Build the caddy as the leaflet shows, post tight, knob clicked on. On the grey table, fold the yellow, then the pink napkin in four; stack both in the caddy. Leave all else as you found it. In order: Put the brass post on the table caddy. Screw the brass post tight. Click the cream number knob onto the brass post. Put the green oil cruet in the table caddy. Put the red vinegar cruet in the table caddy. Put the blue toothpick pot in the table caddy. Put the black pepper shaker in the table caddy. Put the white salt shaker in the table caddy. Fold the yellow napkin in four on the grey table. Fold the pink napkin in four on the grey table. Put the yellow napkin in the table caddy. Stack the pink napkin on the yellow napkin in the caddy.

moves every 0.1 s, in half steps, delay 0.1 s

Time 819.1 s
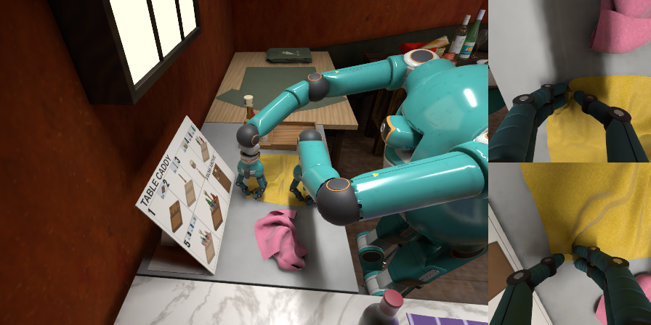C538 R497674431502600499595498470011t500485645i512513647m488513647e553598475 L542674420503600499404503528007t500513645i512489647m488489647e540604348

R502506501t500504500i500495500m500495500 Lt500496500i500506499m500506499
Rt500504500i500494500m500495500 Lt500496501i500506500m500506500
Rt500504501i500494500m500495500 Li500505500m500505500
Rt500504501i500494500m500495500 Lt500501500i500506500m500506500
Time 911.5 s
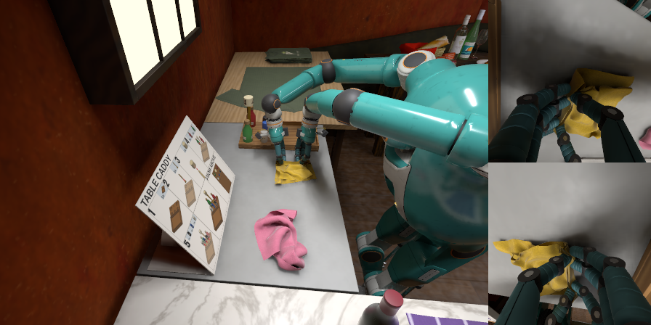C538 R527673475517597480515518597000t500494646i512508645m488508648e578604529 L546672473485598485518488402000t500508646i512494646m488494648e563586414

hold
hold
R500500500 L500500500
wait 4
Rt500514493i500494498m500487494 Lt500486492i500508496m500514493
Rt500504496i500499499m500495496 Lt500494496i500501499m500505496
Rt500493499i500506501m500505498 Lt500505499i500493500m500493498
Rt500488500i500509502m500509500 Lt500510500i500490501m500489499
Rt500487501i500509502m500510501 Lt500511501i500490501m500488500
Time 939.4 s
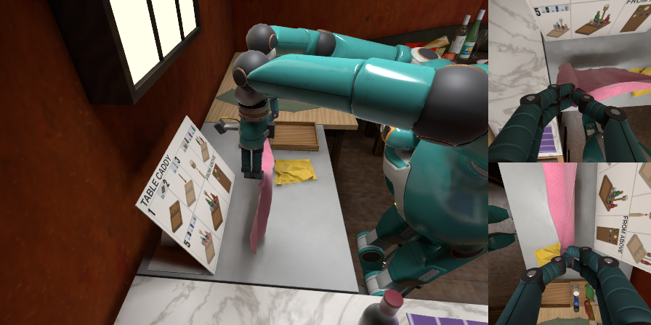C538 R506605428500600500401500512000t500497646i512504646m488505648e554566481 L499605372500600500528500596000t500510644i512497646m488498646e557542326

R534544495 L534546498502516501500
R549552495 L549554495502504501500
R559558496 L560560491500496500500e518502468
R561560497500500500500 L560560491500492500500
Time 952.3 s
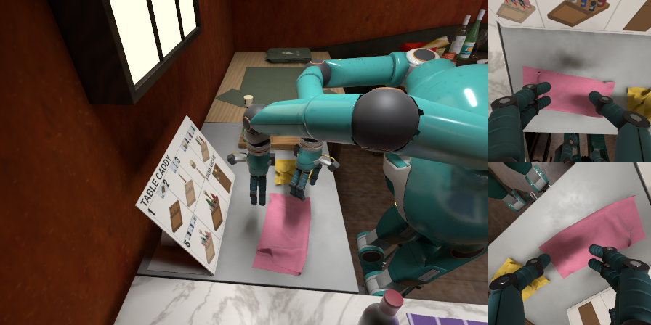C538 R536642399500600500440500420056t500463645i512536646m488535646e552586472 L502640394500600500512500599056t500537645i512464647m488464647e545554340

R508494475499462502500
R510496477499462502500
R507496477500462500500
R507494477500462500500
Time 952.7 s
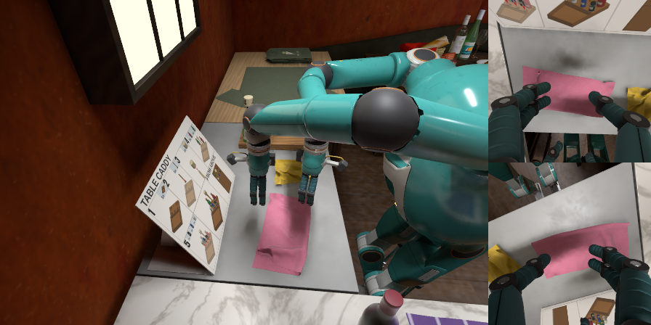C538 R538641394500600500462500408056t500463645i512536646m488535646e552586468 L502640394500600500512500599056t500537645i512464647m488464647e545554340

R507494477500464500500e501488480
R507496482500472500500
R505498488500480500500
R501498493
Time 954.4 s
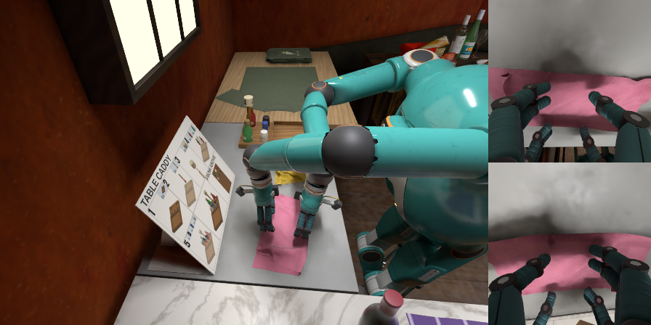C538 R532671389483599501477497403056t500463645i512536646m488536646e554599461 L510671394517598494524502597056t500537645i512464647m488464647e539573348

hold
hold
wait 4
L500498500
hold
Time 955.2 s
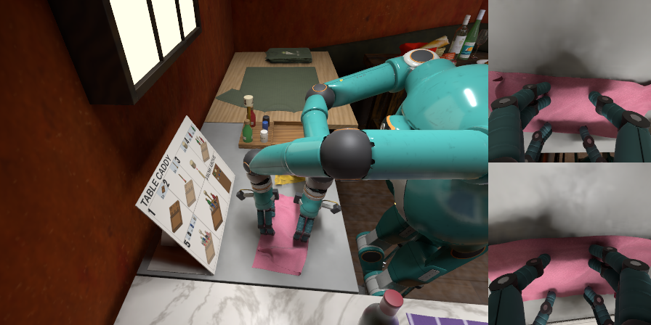C538 R532674389483599501477497403056t500463645i512536646m488536646e554601461 L510674394517598494524502597056t500537645i512464647m488464647e539575349

hold
hold
R500502500 L500502500
R500504500 L500506500
R500506500 L500508500
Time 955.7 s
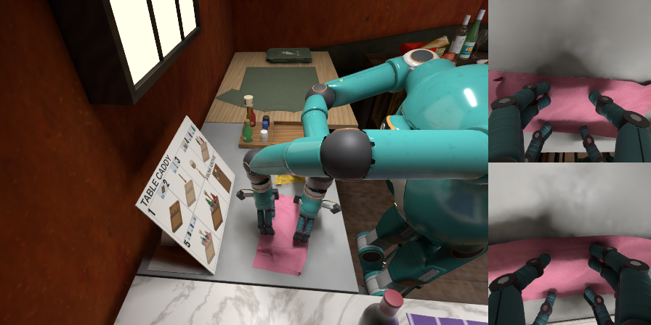C538 R532674389483599501477497403056t500463645i512536646m488536646e554601461 L510674394517598494524502597056t500537645i512464647m488464647e539575349

R499508502 L501508498
R499508502 L501510498
hold
R498508499t500505500i500495500m500495500 Lt500495500i500505500m500505500
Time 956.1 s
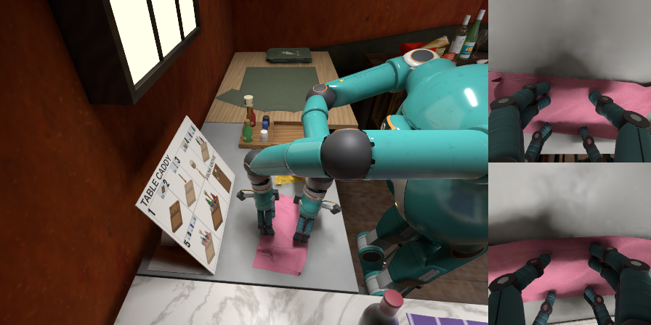C538 R532674389483598501477497403056t500463645i512536646m488536646e555602461 L510674394516599494524502597056t500537645i512464646m488464647e539576349

R498506496 L500508494
R497506495m500495500 L499508492i500504501m500505500
R495506493t500505500i500496501m500495500 L499506492t500495500i500504501m500505500
R498506493i500496501m500495500 L498506493i500503501m500505500
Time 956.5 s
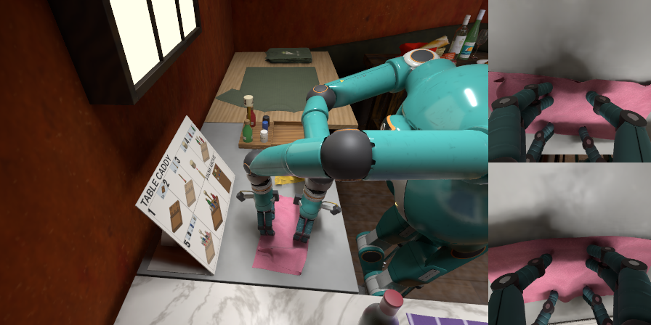C538 R532674388483599501477497403049t500466645i512532646m488531647e555602460 L510674393516599493524503597047t500533645i512468645m488469647e539576348

R498504493t500504500i500496501m500495500 L498506493t500496500i500504501m500505500
R498504493t500504500i500496501m500495500 L499506492t500496500m500505500
R498506493t500504500i500496500m500495500 L499506492t500496500i500503501m500505500
R498506493t500504500i500496500m500495500 L499506492t500496500i500503501m500505500
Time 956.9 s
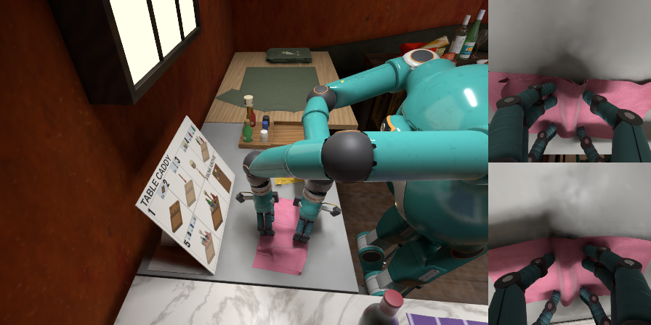C538 R532674387483599501477497403037t500470645i512526646m488524646e555602458 L510674392516599494524502597035t500527645i512474645m488476647e539576347

R498506493t500504500i500496500m500495500 L498508493t500496500i500503501m500505500
R498506493t500504500i500497501m500495500 L498508493t500496500i500503501m500505500
R498504493t500504500i500497501m500495500 L499508492t500496500m500505500
R498506493t500504500i500497501m500495500 L499508492t500496500i500502501m500505500
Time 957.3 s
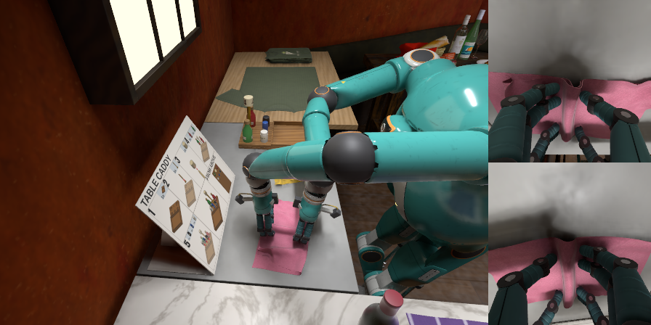C538 R531674386483599501477497403029t500474645i512521646m488519646e555602457 L509674391516599494524502597026t500523645i512479645m488481647e539576346

R498506493t500504500i500497501m500495500 L499508492t500496500i500502501m500505500
R498506493t500504500i500497501m500495500 L499506492t500496500i500501502m500505500
R498506493t500504500i500497501m500495500 L499508492t500496500i500501502m500505500
R498506493t500504500i500497501m500495500 L499508492t500496500i500501502m500505500
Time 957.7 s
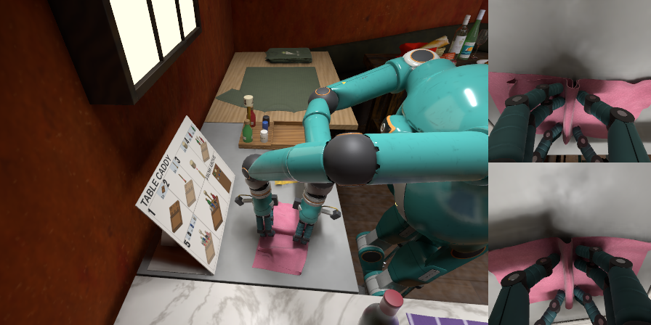C538 R531674384483599501477497403019t500478645i512516646m488513647e556602455 L509674389516599494524502597016t500518645i512484645m488487647e539576345

R498506493t500504500i500497501m500495500 L499508492t500496501i500501502m500505500
R497506495t500504500i500497501m500495500 Lt500496501i500501502m500505500
Rt500504500i500498501m500495500 Lt500496500i500501502m500505500
Rt500504500i500498501m500495500 Lt500495500i500502502m500505500
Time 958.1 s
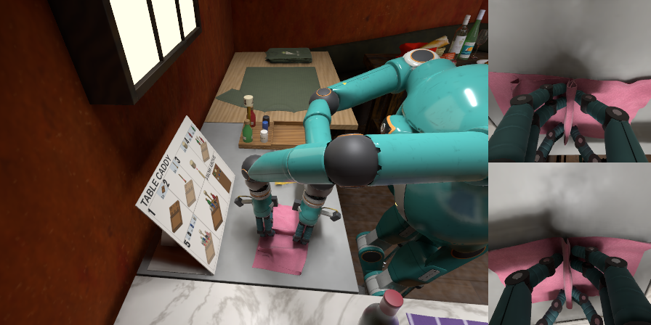C538 R531674383483599501477497403009t500482645i512510645m488507647e556602454 L509674388516599494524502597006t500513646i512488645m488492647e539576344

Rt500504500i500498501m500495500 Lt500494500i500502502m500506500
Rt500504500i500498501m500495500 Li500502502m500506500
R500508500t500504500i500498501 Lt500494499i500503501
Rt500504500i500498501 Lt500499499i500504501
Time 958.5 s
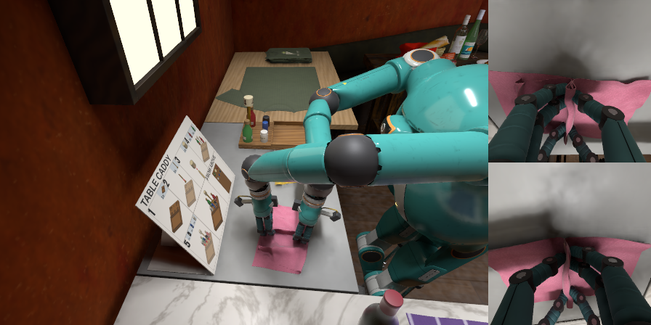C538 R531674383483598501477497403001t500486645i512507645m488503647e556602454 L509674388516599494524502597000t500510647i512492646m488495649e539576344

Rt500505500i500497501 L500510497i500504501m500505498
Rt500506500i500497501 Lt500492497i500502499m500509496
Rt500501500i500496501 L501510498t500485494i500505497m500512494
Rt500506497i500498499m500494497 Lt500480491i500508495m500515492
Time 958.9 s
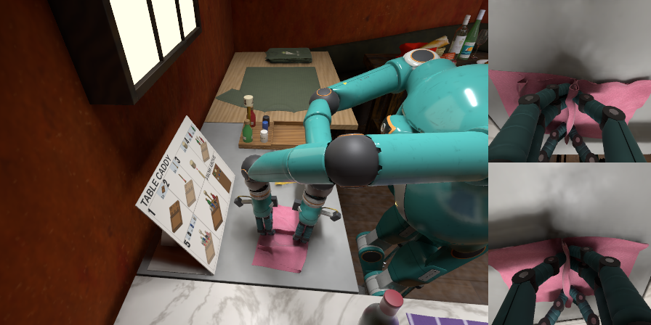C538 R531674383483598501477497403000t500487647i512505647m488504648e556602454 L509674388516599494524502597000t500510646i512495646m488496648e539576344

Rt500512495i500494497m500489495 Li500509496
Rt500518492i500490495m500485493
R502502501t500518492m500485492 L500500497
R500488500 L500488497
R500470500 L498468499
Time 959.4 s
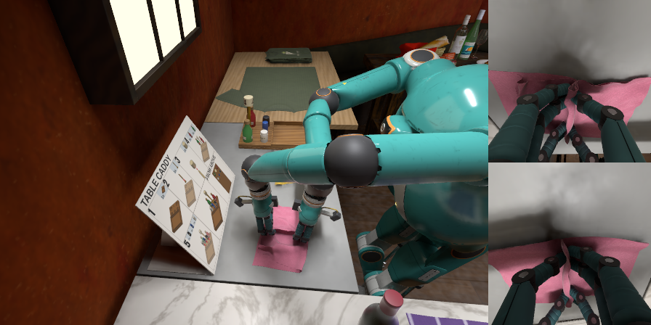C538 R531674383483599501477497403000t500488646i512504646m488503648e556602454 L509674388517598494524502597000t500508646i512494645m488496648e539576344

R500450500t500515493i500491496m500487494 L500450500
R503450500t500511496i500494498m500490496 L502450501
R502460501t500509496i500495498m500491496 L500460500
R500474500 L500476500
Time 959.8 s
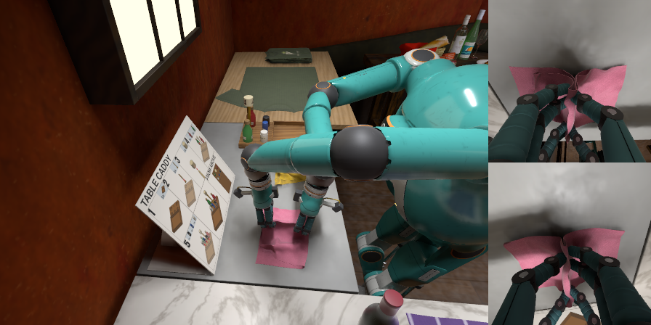C538 R531664383482598501477497403000t500488646i512505646m488503648e555598455 L509664388516599494524502597000t500508646i512494645m488496648e540570342

Ri500495498
hold
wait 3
L500504500
hold
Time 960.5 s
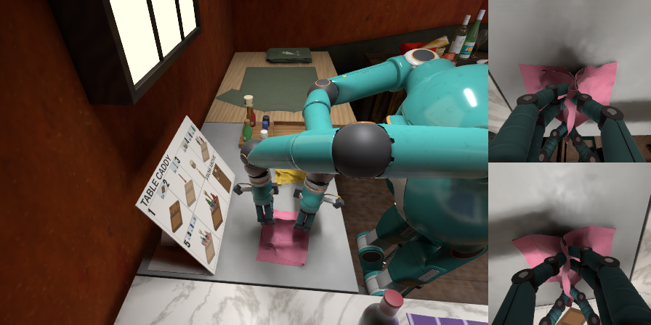C538 R531662383483598501477497403000t500488646i512505646m488503648e554596455 L509662388516598494524502597000t500508646i512494645m488496648e541568341

hold
L500502500
hold
R500498500 L500498500
R502484501502496501500 L500482497500496500500
R502462501502490501500 L498462496501490498500
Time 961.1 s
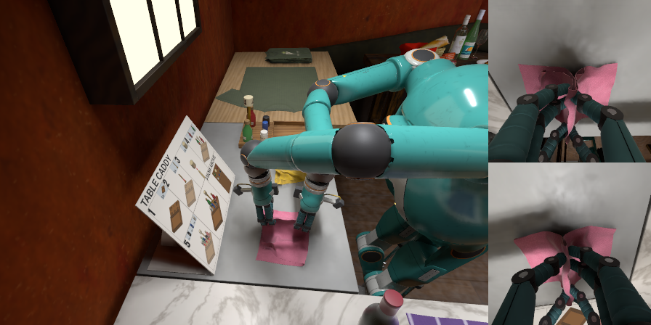C538 R531662383483599501477497403000t500488646i512505646m488503648e554596455 L509662388517598494524502597000t500508646i512494645m488496648e541568341

R502438501503486500500 L498436493503486500500
R502422501504486498500 L497418492503484500500e517452480
R502416504501490498500e496446507 L497414497500488500500
R504432514497494500500 L501430508496496499500
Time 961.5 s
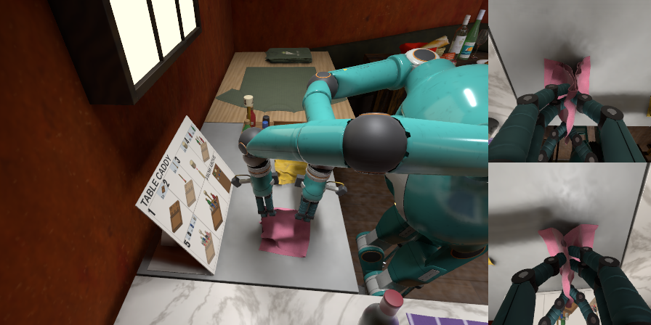C538 R531649383482598502485499401000t500488646i512505646m488503648e554589456 L508649387517599497515500599000t500508646i512494645m488496648e544561338

R504480535489496501500 L504480532487502499500
R507532556480496501500 L507534556480504501500
R505564571476496503500 L508566570475504502500
R507572575475496505500t500510496 L508572573473504503500
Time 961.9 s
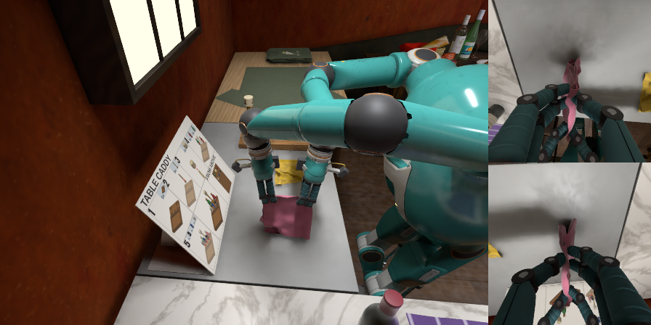C538 R532644390482598493490491401000t500488646i512505646m488503648e552587468 L509644392517598489514508599000t500508646i512494645m488496648e543558346

R510576574475496502500 L511578573473504503500
R509576572475496502500 L511574573475504505500
R506566566476496503500 L510564567478504504500
R507552562477496502500 L507554562479506503500
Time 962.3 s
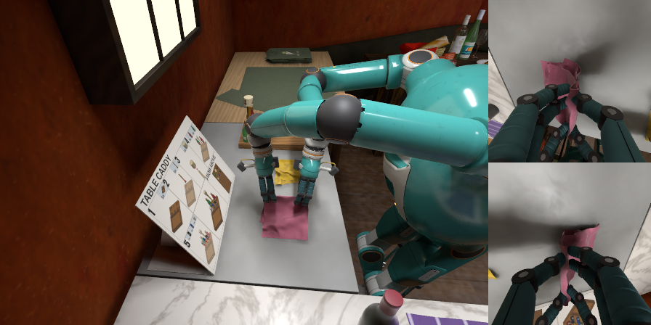C538 R534660405480594474493472404000t500488646i512505647m488503648e556601494 L511660408514594470516528595000t500508646i512494645m488496648e541571371

R507544559479496503500e547530589 L506546558479506503500
R506540558479498503500 L508540558479504503500
R504532551482498503500 L506532551482504503500
R503524539486498501500 L507526541486504504500
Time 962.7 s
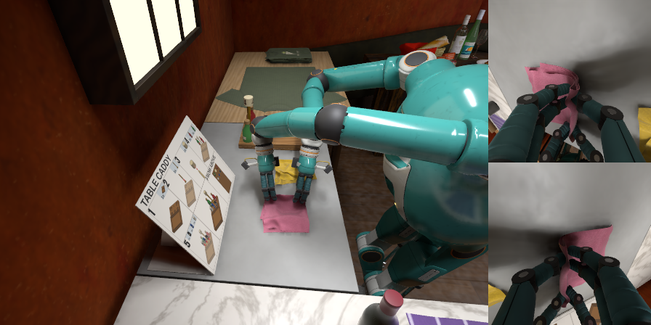C538 R535670418479588459497457410000t500488646i512505647m488503648e567609514 L512670420511588454519543588000t500508646i512494645m488496648e547587394

R503514521492498501500 L504514522
hold
R500502500
L498502499500500500500
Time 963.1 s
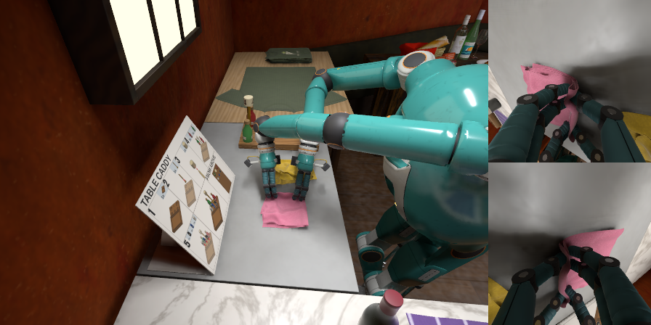C538 R536673423478585452498451413000t500488646i512505647m488503648e572611521 L514673426509585449520549585000t500508646i512494645m488496648e555597403

hold
Rt500511495i500493496m500490495
Rt500513495i500491496m500488495
Rt500514494i500490496m500487494
Rt500515493
Rt500516493i500489495m500485493 L499498502
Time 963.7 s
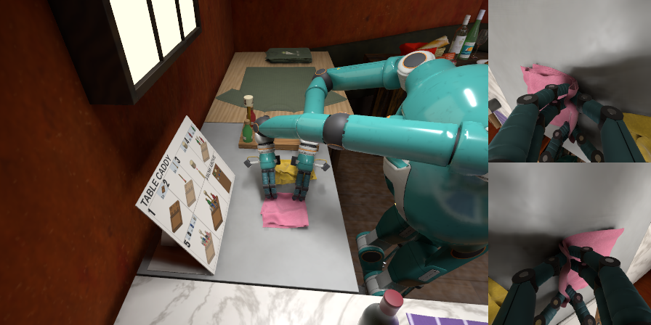C538 R536673423479585452498451413000t500488646i512505647m488503648e572611521 L513673426509585449520549585000t500508646i512494645m488496648e555597403

Rt500517492i500488494m500485492
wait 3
Rt500515493i500491495m500487493 Lt500486493i500507497m500513494
Rt500507497i500499498m500498497 Lt500495496i500500499m500503496
Rt500497499i500509500m500509499 Lt500506499i500492501m500491498
Rt500493500i500511500m500513499 Lt500510500i500490501m500487499
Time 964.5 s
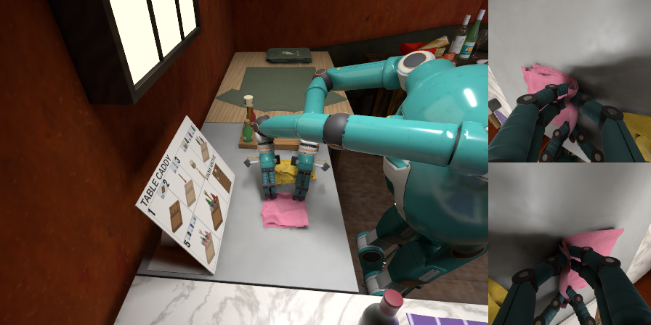C538 R536673423479585452498451413000t500489646i512506646m488504648e572611521 L513673426509585449520549585000t500508646i512494645m488496648e555597404

Rt500491501i500511501m500513500 Lt500511501i500490501m500486500
Ri500506501m500508500 Lt500506501i500495501m500492501
Rt500494501m500503500 Lt500504500i500498500m500498500
Lt500504501
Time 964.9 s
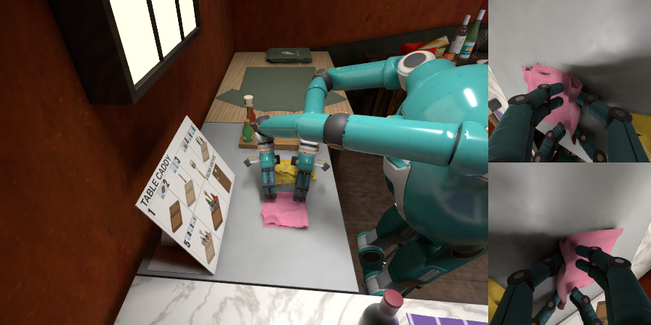C538 R536673423478585452498451413015t500485645i512517647m488517647e572611521 L513673426509585449519549585016t500516645i512483647m488483646e555597404

Rt500494502
Rt500494502 Lt500505502
hold
Rt500493502 Lt500506502
R499498510 L501496508
R502490523 L502488523t500506502
R505482528503500500500t500494502 L502482528e544536538
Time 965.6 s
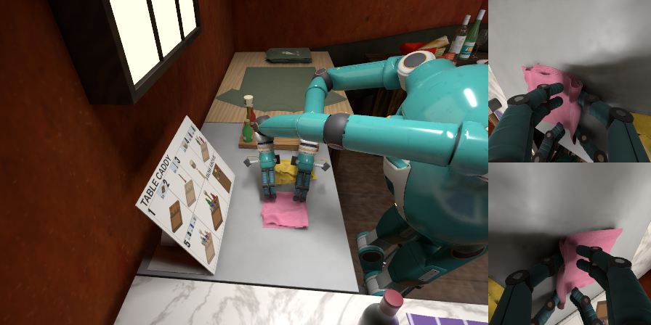C538 R536673424479585452498451413019t500481645i512517647m488517647e573610523 L513672427509585449520549585019t500519646i512483646m488483646e557599407

R510478519507500498500t500497501 L500482518506500500500t500499500e503488505
R513478506511502496500t500503500 L500480506511498499500t500497499e458434463
R511480499514502496500t500505499 L498476496516496500500e448424450
R517482499517502496500 L502480501517496499500e462440449
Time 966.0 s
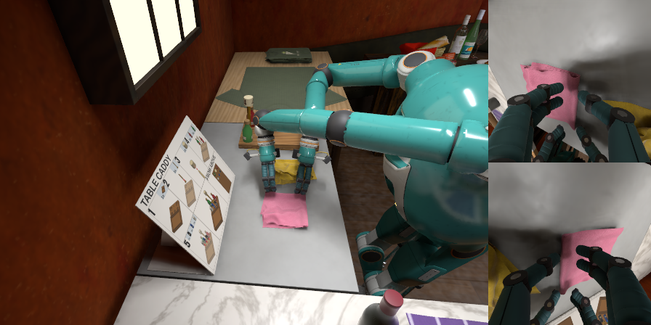C538 R538668428479588456497455411023t500478647i512517647m488517647e573606524 L513668431509587452519546587020t500520646i512483646m488483646e556595406

R523472498525504495500 L497470500525494498500t500499500
R531466495533504492500 L497464497534494498500
R532460491536504492500 L494456495538494499500
R535462488536506492500t500496500i500504500m500504500 L497460492538494499500
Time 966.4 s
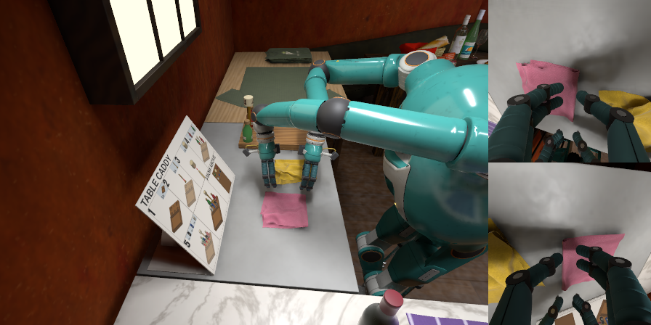C538 R543663428482595473493472404019t500482646i512517647m488517647e566600517 L513663431511595470516528594019t500518646i512483646m488483646e546580391

R532466493532508493500t500491500i500509500m500509500 L496462483534494500500
R525470498522512496500m500508500 L493460468528496501500
R515482505506520500500 L491460440519500503500
R505490510490526505500 L488460413509504505500
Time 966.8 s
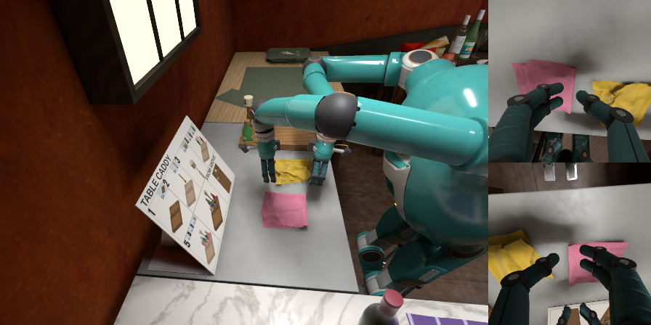C538 R549655427485599496486494401032t500475646i512524647m488524647e558592504 L512654428511599495513504599018t500518646i512483646m488483646e541569371

R498496514482528508500 L489460400503506505500
R497498516481528510500 L488460397500506506500
R497498516480530511500 L487460396500506506500e522462411
R498498514478530510500 L487460396500506506500e528464413
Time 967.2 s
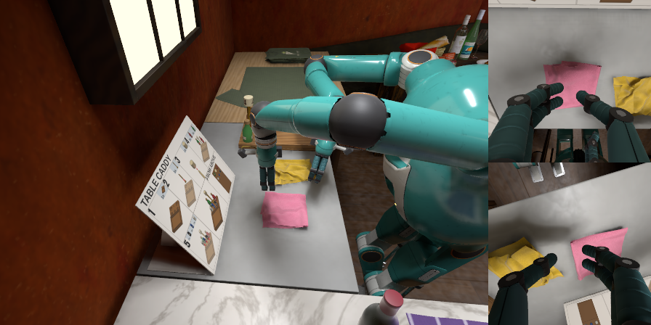C538 R549654429479597489467482407036t500473646i512526647m488526647e561594510 L510645408506600499517500599018t500518646i512483646m488483646e542560349

R498496514478530510500 L488462397500506506500e531472416
R500498516481530510500 L490466404500506506500e533480420
R500496516485532508500 L489470424
R500500516487534502500 L493482447499502502500
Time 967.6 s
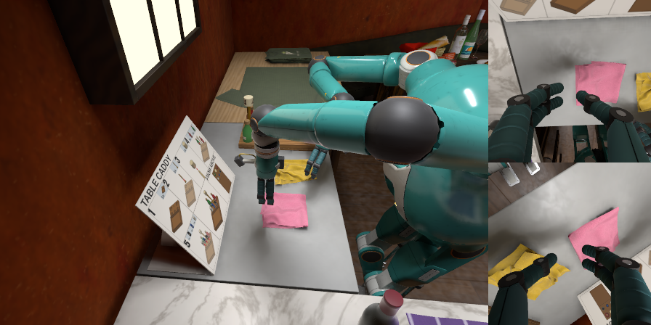C538 R549653432467593480449465421036t500473646i512526647m488526647e567598519 L507637386501600500521500598018t500518646i512483646m488483646e549553330

R500500516491536498500 L497490473
R503500515497536495500 L499496492
R504500514498536493500e494502489
R501500514498536493500
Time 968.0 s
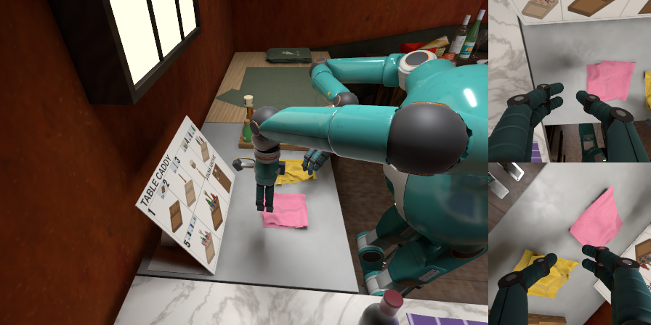C538 R549653436463591484430461440036t500473646i512526647m488526647e569601520 L506634378500600500522500598018t500518646i512483646m488483646e551552325

R501500514498538493500
R503500515499538492500
R503500515499538492500
R503500515500536494500
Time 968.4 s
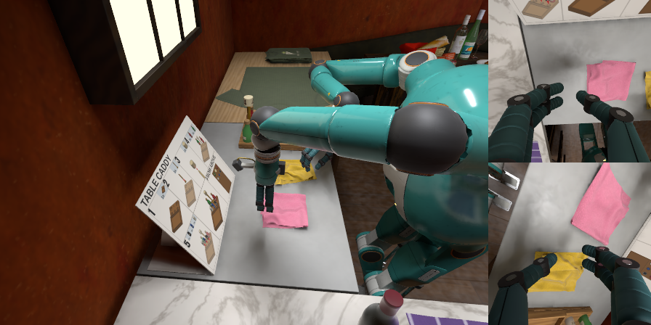C538 R549653439465593492414465463036t500473646i512526647m488526647e568602518 L506634378500600500522500598018t500518646i512483646m488483646e551552325

R503500515498536493500
R501500514499538492500
R501500514499538492500
R501500514498536493500
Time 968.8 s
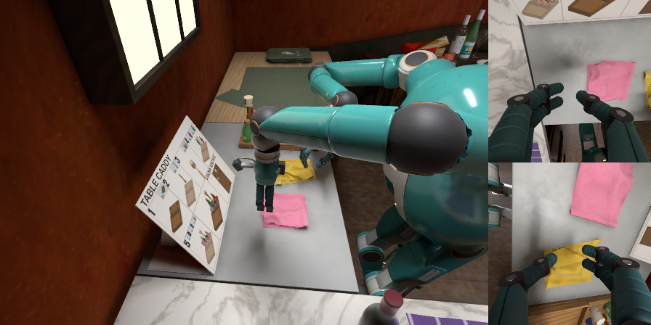C538 R550653443469595501405469489036t500473646i512526647m488526647e567603517 L506634378500600500522500598018t500518646i512483646m488483646e551552325

R503500515498536493500e498492499
R503500515498538493500e494474500
R501500514498538493500e496478502
R501500514499538492500e497478503
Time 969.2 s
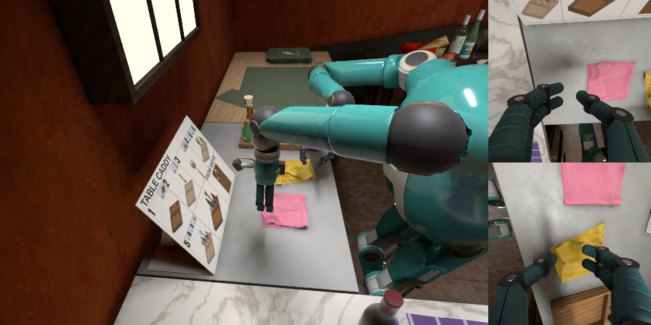C538 R551653446475597507405474516036t500473646i512526647m488526647e566602517 L506634378500600500522500598018t500518646i512483646m488483646e551552325

R501500517499538492500e497474503
R501500517498536493500e500482506
R503500515498536493500
R501498514498538493500
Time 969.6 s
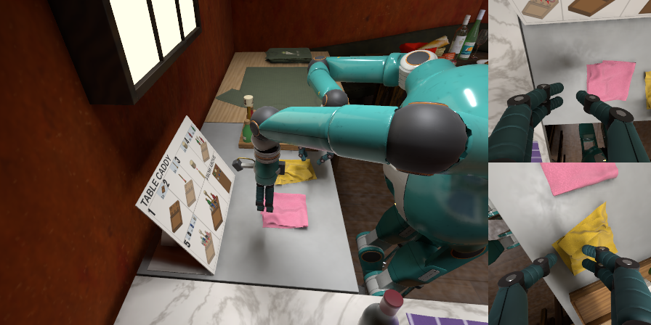C538 R551653450485598512413481546036t500473646i512526647m488526647e566597518 L506634378501600500522500598018t500518646i512483646m488483646e551552325

R501500514498538493500
R500500516497536495500
R498500517495536496500
R500500518494538498500
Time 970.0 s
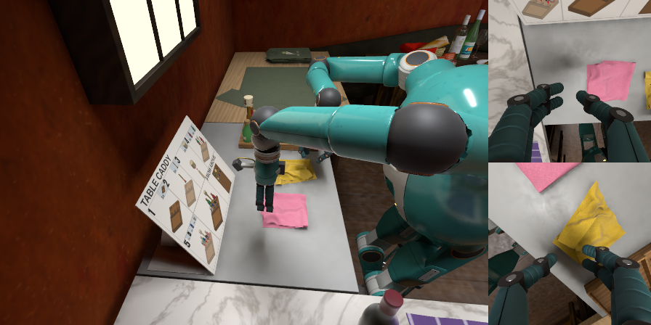C538 R551653453492599513426485566036t500473646i512526647m488526647e567598519 L506634378500600500522500598018t500518646i512483646m488483646e551552325

R498500517494538498500
R500500516493538499500
R500500516493538499500
R498500517494536500500
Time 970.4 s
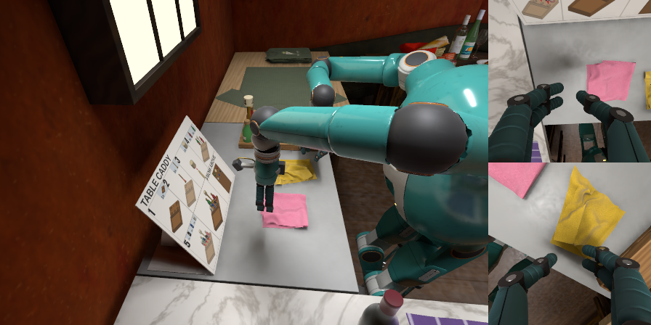C538 R551653456496599509448490585036t500473646i512526647m488526647e571599524 L506634378501600500522500598018t500518646i512483646m488483646e551552325

R498500517494536500500
R498500517493538499500
R498500517493538499500
R497500519493536499500
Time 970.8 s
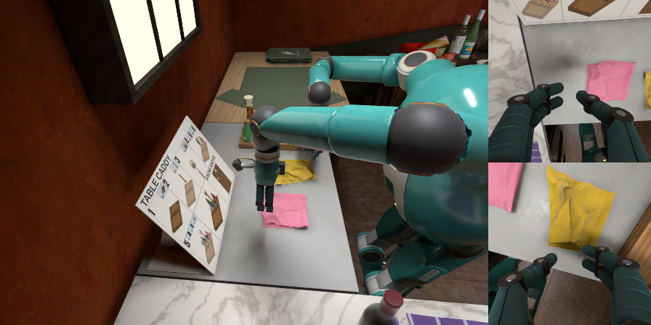C538 R551653460499600505474495596036t500473646i512526647m488526647e575600528 L506634378501600500522500598018t500518646i512483646m488483646e551552325

R490500523494532500500
R479500530496528499500
R460500543496518499500
R444500555497508500500
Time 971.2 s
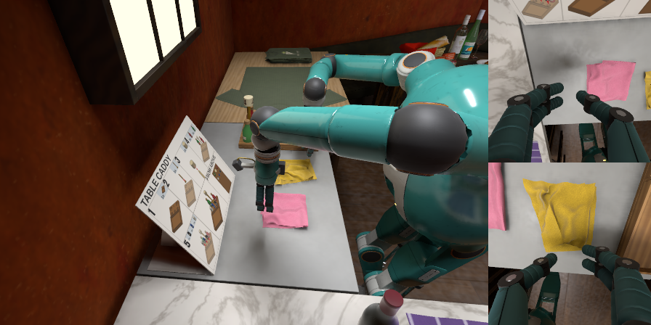C538 R549653465500600501498499600036t500473646i512526647m488526647e580600533 L506634378500600500522500598018t500518646i512483646m488483646e551552325

R447500552500504500500
R459500538e506486505
R477500520
hold
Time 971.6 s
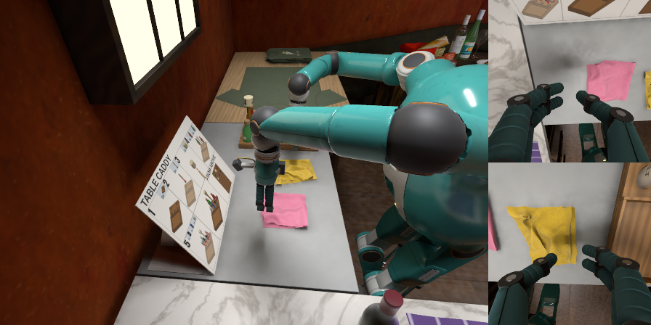C538 R539653475501600500503500600036t500473646i512526647m488526647e583598536 L506634378501600500522500598018t500518646i512483646m488483646e551552325

L500502500
hold
hold
hold
R500522497
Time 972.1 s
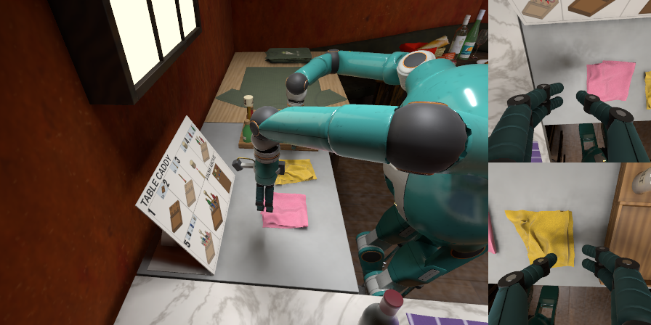C538 R538653476500600500503500600036t500473646i512526647m488526647e583597536 L506634378501600500522500598018t500518646i512483646m488483646e551552325

R498548496502500501500
R498570496503502500500
R498580496503502500500
R500572497
